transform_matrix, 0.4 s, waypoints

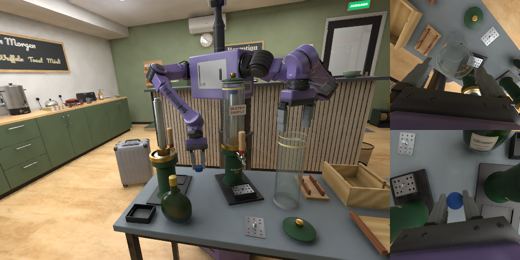R 425 143 121, 31 35 -89, 74 -68 -1, 33. L 271 463 315, 0 0 -100, 87 -50 0, 94. Base. Camera 924 621 498, -69 -67 -29, -68 73 -7
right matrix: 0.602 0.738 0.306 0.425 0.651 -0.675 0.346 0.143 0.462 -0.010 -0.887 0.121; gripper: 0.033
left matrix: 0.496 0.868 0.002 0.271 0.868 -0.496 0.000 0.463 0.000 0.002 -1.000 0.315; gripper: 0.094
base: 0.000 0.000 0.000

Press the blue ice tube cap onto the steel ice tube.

right matrix: 0.688 0.640 0.342 0.436 0.565 -0.768 0.301 0.102 0.456 -0.014 -0.890 0.282; gripper: 0.000
left matrix: 0.496 0.868 0.002 0.271 0.868 -0.496 0.000 0.463 0.001 0.002 -1.000 0.315
